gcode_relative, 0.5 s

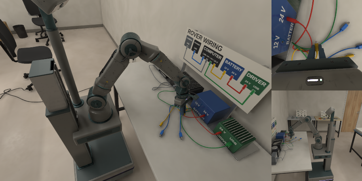R 543 -238 856, 12 -31 -94, -93 -37 1, 12. Base. Camera 21 -631 1540, 31 67 -67, 92 -38 4

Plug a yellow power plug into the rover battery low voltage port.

G91 G1 X32.5 Y10.8 Z8.6 A0.0 B-0.1 C38.7 S0.0
